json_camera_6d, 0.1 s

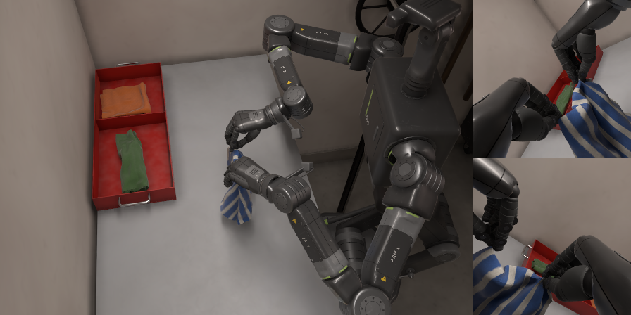R -8 -31 1304, -44 64 63, -88 -17 -44, 0, tips 15 42 124, 22 52 126, 3 47 124, -12 47 122, -28 49 109. L 4 54 1239, -34 29 89, 64 77 0, 0, tips 15 -52 121, 22 -57 127, 4 -50 125, -13 -47 122, -28 -49 109. Base. Camera 1234, 0 -62 -79
{"right": {"position": [-0.008, -0.031, 1.304], "rotation": [0.178, 0.745, -0.642, -0.880, -0.172, -0.443], "gripper": 0.000, "thumb": [0.015, 0.042, 0.124], "index": [0.022, 0.052, 0.126], "middle": [0.003, 0.047, 0.124], "ring": [-0.012, 0.047, 0.122], "little": [-0.028, 0.049, 0.109]}, "left": {"position": [0.004, 0.054, 1.239], "rotation": [0.687, -0.573, 0.447, 0.642, 0.767, -0.003], "gripper": 0.000, "thumb": [0.015, -0.052, 0.121], "index": [0.022, -0.057, 0.127], "middle": [0.004, -0.050, 0.125], "ring": [-0.013, -0.047, 0.122], "little": [-0.028, -0.049, 0.109]}, "base": [0.000, 0.000, 0.000]}

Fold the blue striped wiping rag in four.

{"right": {"position": [-0.007, -0.030, 1.302], "rotation": [0.177, 0.746, -0.642, -0.879, -0.173, -0.443], "gripper": 0.000, "thumb": [0.021, 0.082, 0.099], "index": [0.018, 0.026, 0.112], "middle": [0.005, 0.039, 0.118], "ring": [-0.012, 0.047, 0.122], "little": [-0.028, 0.049, 0.109]}, "left": {"position": [0.005, 0.055, 1.237], "rotation": [0.687, -0.572, 0.449, 0.641, 0.768, -0.002], "gripper": 0.000, "thumb": [0.020, -0.082, 0.102], "index": [0.019, -0.029, 0.114], "middle": [0.005, -0.039, 0.119], "ring": [-0.013, -0.048, 0.122], "little": [-0.028, -0.050, 0.109]}, "base": [-0.038, 0.030, -0.048]}
